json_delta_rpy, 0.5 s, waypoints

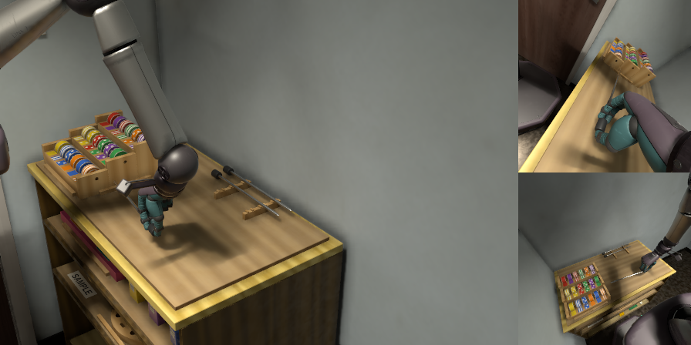R 384 -196 64, 0 3 -100, 9 100 3, 20, tips 15 29 124, 24 64 126, 6 63 125, -10 42 56, -21 40 53. Base. Camera -114 -1224 784, 54 70 -46, 79 -61 0

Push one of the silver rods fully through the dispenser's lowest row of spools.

{"arm": {"position": {"x": 0.4, "y": 0.2, "z": -1.3}, "rotation": {"roll": -0.4, "pitch": -0.2, "yaw": 6.2}, "grip": 0.05, "thumb": {"thumb_x": 1.7, "thumb_y": 19.1, "thumb_z": -6.1}, "index": {"index_x": -2.0, "index_y": -11.0, "index_z": -3.3}, "middle": {"middle_x": -0.3, "middle_y": -8.9, "middle_z": -3.5}, "ring": {"ring_x": -0.2, "ring_y": -0.5, "ring_z": 0.4}, "little": {"little_x": 0.6, "little_y": 0.0, "little_z": 0.4}}, "base": {"forward": 0.0, "left": -0.1, "turn_left": 0.0}}
